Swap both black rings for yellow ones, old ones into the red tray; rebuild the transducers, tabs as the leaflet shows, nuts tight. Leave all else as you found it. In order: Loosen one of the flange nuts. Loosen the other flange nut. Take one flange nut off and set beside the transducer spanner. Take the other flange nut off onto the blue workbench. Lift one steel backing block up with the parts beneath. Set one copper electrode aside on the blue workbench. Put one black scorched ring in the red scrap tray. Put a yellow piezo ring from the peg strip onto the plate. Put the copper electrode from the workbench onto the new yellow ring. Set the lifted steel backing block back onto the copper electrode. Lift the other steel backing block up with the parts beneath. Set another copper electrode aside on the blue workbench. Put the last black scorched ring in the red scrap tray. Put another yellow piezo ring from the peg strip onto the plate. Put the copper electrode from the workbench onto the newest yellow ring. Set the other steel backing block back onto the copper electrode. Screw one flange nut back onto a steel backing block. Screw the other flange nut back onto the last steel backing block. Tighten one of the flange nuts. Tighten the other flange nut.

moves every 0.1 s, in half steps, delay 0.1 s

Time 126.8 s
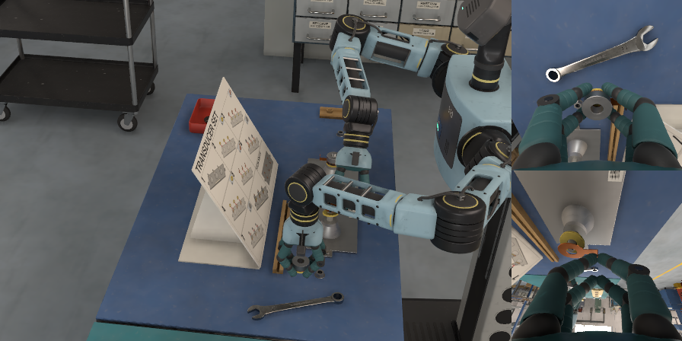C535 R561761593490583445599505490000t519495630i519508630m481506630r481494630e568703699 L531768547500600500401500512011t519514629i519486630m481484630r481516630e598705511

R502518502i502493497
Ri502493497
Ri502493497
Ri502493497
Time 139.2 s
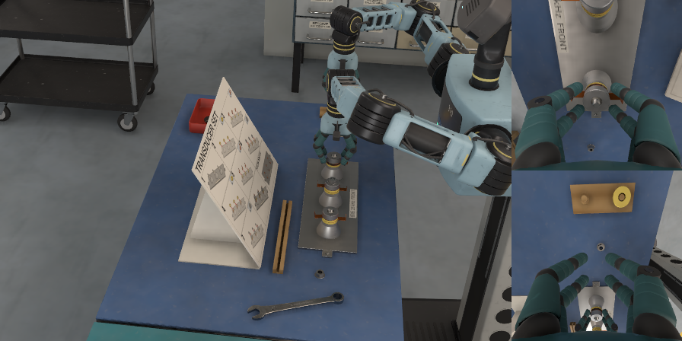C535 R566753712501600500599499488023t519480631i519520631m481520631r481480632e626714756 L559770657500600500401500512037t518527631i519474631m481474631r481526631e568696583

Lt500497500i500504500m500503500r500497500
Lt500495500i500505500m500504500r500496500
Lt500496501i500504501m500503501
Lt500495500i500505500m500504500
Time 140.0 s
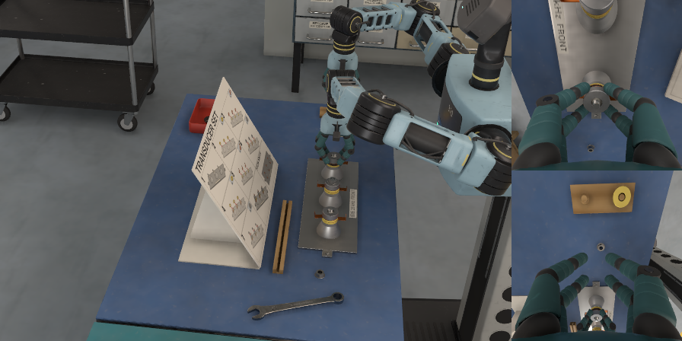C535 R566753712501600500599499488023t519480631i519520631m481520631r481480632e626714756 L558770657500600500401500512016t519516631i519484631m481482631r481518631e568696583

R496500478494500503500 L504458497t500489496i500516493m500519492
R489502457488500502500 L502448498i500514494r500485494
R477506423476500504500 L502438500i500515493m500517493r500484493
R468508392466500505500 L501432494
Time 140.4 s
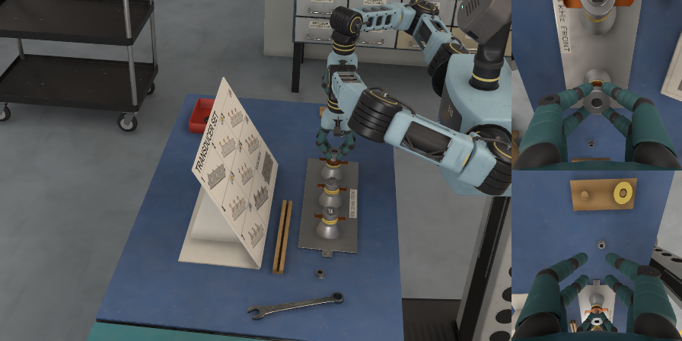C535 R565753709500600498599500488023t519480631i519520631m481520631r481480632e625713755 L559765657500600500401500512010t520513630i519488629m481484630r481514630e569694582

R459512361457500507500e441480485 L502434475
R454514341451500508500e432478481 L504440449t499493497i500514494m500516494r500485494
R450514332446500507500e425478476 L505458418
R450514328444502507500 L505474392i500513494m500515494r500486494
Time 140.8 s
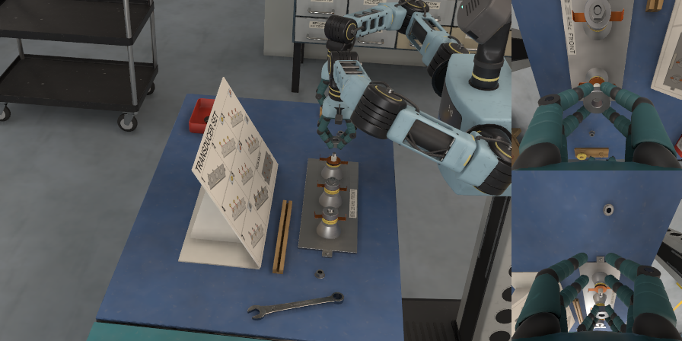C535 R559755691498598479599500488023t519480631i519520631m481520631r481480632e617711754 L559756654500600500401500512008t520512629i519488629m481484630r481514630e570689579

R452512333444502507500 L504488376i500512495
R454516345449502508500 L505494368t499494498r500486495
R466524382459500507500 L506498365m500514495r500487495
R479532420471500507500 L506498363
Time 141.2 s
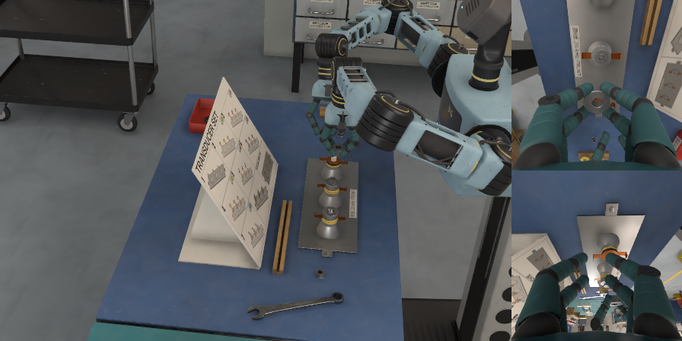C535 R552757666495589454599499488023t519480631i519520631m481520631r481480631e604709749 L559752638499600501401499512008t520512629i519488629m481485630r481515630e571687562

R491528457 L506500365i500511496m500513495
L507498371t499494498r500487495e544508385
L507500383t499495498i500510496m500512495r500488495e546508399
L506500398
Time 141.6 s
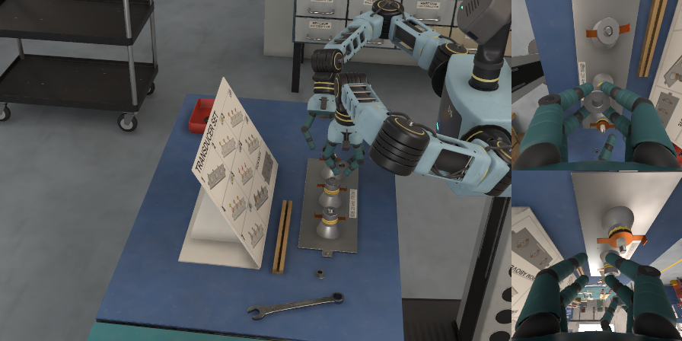C535 R549761655493582444599500488023t519480631i519520631m481520631r481480631e600711747 L559752615499600501401499512008t520512630i519488630m481485630r481515630e578688539

R502500498 L505500418i500509496m500511496r500489496
L504500439
L504498461t499496498
hold
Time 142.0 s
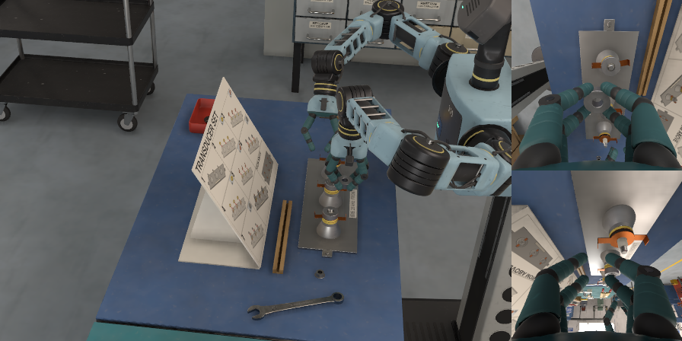C535 R549761655493582443599501488023t519480631i519520631m481520631r481480631e600711747 L560752604500600501401500512008t520512630i519488630m481485630r481515630e582689531

hold
L502500498498500500500
Lt499494498i500511496m500513495r500487495
Li500512495m500514494r500486494
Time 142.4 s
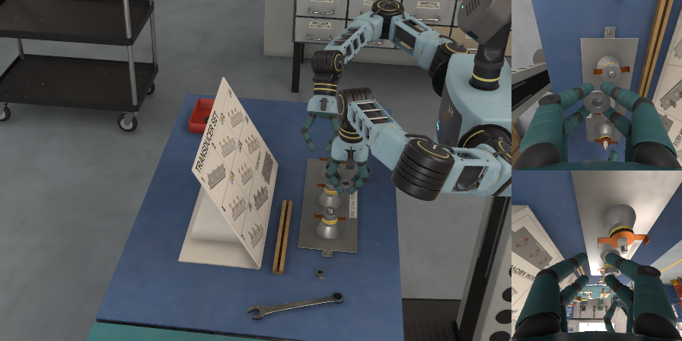C535 R549761655492582443599501488023t519480631i519520631m481520631r481480631e600711747 L560752601500600500401500512008t520513629i519488629m481485630r481515630e583690529

R502500500t500506500i500496501m500494500r500506500 Lt499493497
R502506500500500498500 Li500511495
R502514498500498498500i500496501
R502520498t500503499i500496499m500495499r500505499
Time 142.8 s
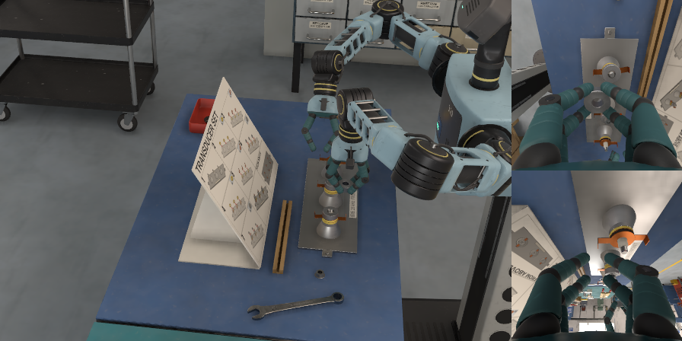C535 R549761655493582443599501488017t519484632i519517631m481516631r481484632e600711747 L560752601500600500401500512008t520512629i519488629m481485630r481515630e583690529

R502522498t499500500i500498500m500499500r500501500
R502520500
R502518500t500499500r500499500
hold
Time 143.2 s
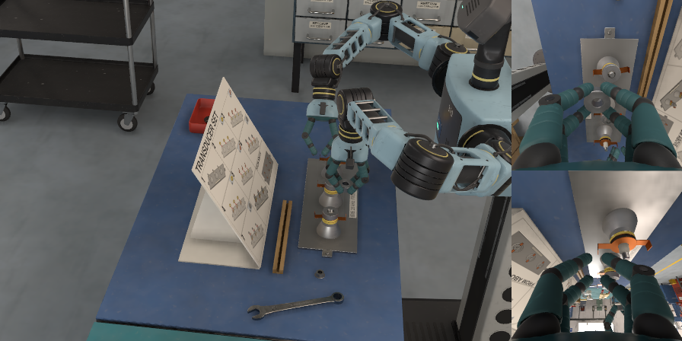C535 R549765655494582443599500489012t518486631i519514631m481513631r481487631e599712746 L560752601500600500401500512008t520512629i519488629m481485630r481515630e583690529

R502508500
hold
hold
hold
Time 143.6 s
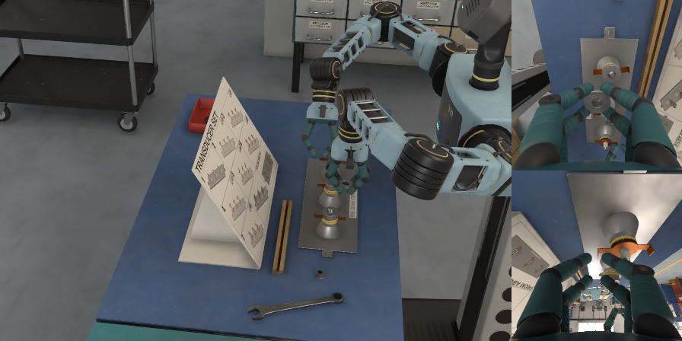C535 R549766655494582443599500489013t519486631i519514632m481513631r481486631e599713746 L560752601500600500401500512008t520512629i519488629m481485630r481515630e583690529

hold
R504498499t500505500i500494500m500495500r500505500
hold
Rt500505500i500494500m500494500r500505500
R504500499t500505500i500494500m500494500r500505500
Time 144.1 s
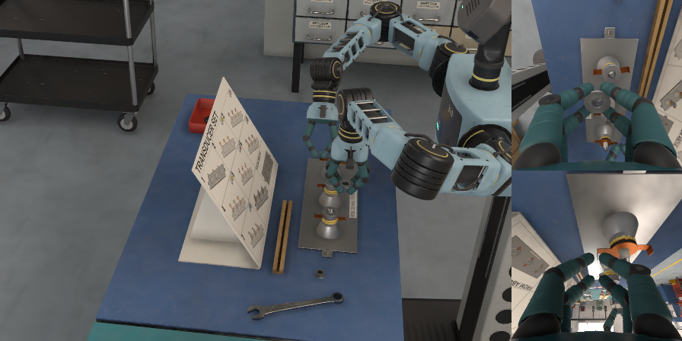C535 R549766655494582443599500489004t519490631i519510632m481510631r481490631e599713746 L560752601500600500401500512008t520512629i519488629m481485630r481515630e583690529

Rt500505500i500495500m500495500r500505500
Rt500501499i500497498m500498499r500502499
Rt500505497i500490494m500491495r500509495
Rt500509494i500483490m500485491r500515491
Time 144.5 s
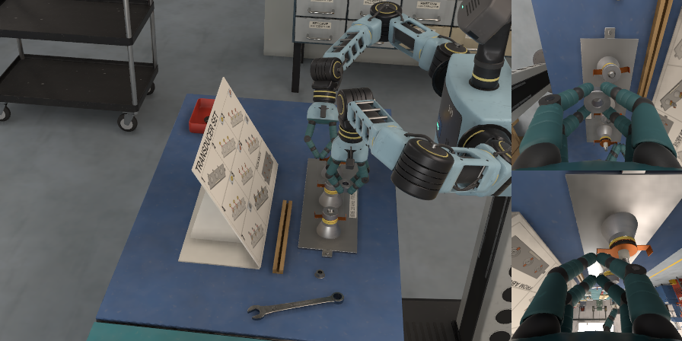C535 R549767655494582443599500489000t519493631i519507632m481506631r481493631e599713746 L560752601500600500401500512008t520512629i519488629m481485630r481515630e583690529

R502498500t500511494i500482490m500482490r500518490
R502496500t500511495
R502486500
R502474500
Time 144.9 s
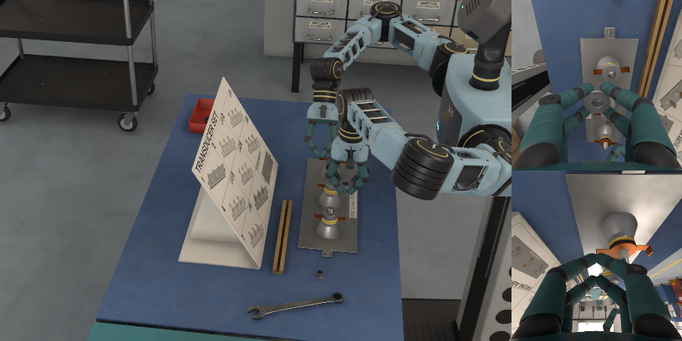C535 R549766655494582443599500489000t519494630i519506630m481505630r481494630e599713746 L560752601500600500401500512008t520512629i519488629m481485630r481515630e583690529

R502458500i500482491
R502448500
R502436500
R505430505
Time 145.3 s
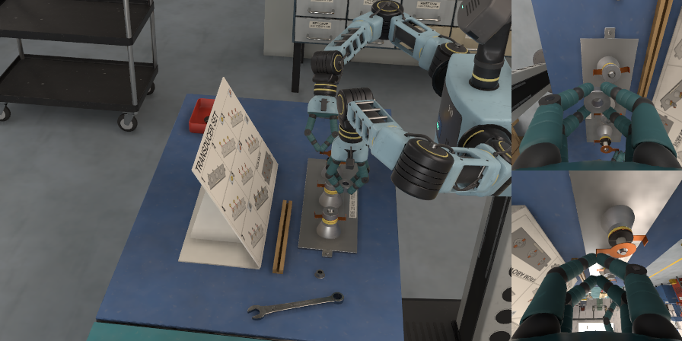C535 R549759655494582443599500489000t519494630i519506631m481505630r481494630e600711747 L560752601500600500401500512008t520512629i519488629m481485630r481515630e583690529

R515444532
R527468566
R538504595
R545532612
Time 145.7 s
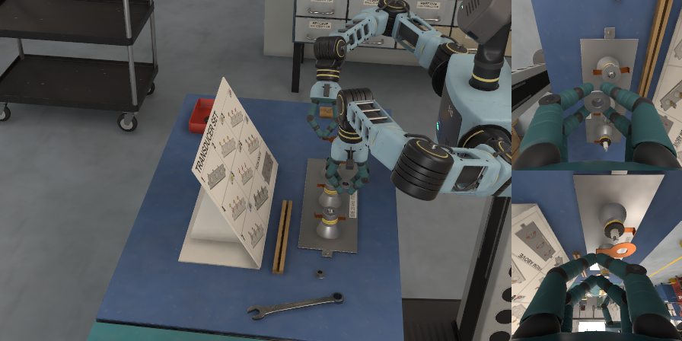C535 R551753660493582443599500489000t519494630i519505631m481505630r481494630e603710749 L560752601500600500401500512008t520512629i519488629m481485630r481515630e583690529

R547554616500500498500
R549566616
R546576606 L502498498
R542586594502502500500
